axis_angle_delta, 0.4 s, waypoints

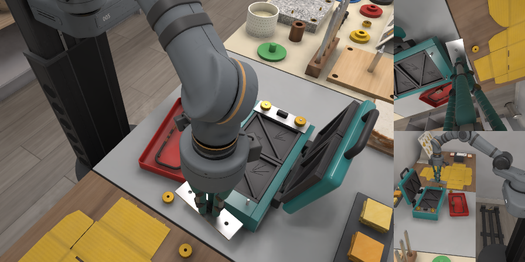R 628 -270 111, 1 1 -100, 33 -94 0, 15. Base. Camera 748 -508 647, -35 54 -77, 84 55 1

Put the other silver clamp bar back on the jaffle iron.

position: 0.9 6.2 0.6; rotation: -0.02 0.05 1.00 7.8; gripper: 0.8
